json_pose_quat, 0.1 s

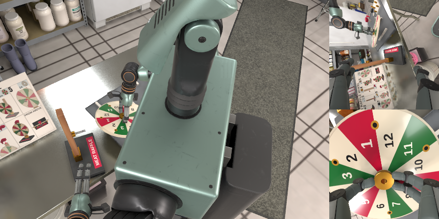R 315 -325 100, 7 32 -95, 41 -87 -26, 31, tips 0 -26 129, 12 23 131, -12 23 131. L 298 58 247, 28 -77 -57, -19 54 -82, 126, tips 0 75 145, 12 -74 147, -12 -74 147. Base. Camera 40 304 1127, 8 -58 -81, -97 -25 8
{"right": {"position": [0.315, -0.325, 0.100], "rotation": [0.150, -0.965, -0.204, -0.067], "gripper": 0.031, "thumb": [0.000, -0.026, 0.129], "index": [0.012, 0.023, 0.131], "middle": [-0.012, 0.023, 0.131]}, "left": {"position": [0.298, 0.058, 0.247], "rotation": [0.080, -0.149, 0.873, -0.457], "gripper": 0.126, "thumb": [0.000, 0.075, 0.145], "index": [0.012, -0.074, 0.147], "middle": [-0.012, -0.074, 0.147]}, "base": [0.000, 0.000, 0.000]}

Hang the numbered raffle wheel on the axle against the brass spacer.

{"right": {"position": [0.320, -0.310, 0.112], "rotation": [0.213, -0.960, -0.153, -0.094], "gripper": 0.017, "thumb": [0.000, -0.013, 0.124], "index": [0.012, 0.011, 0.126], "middle": [-0.012, 0.011, 0.126]}}
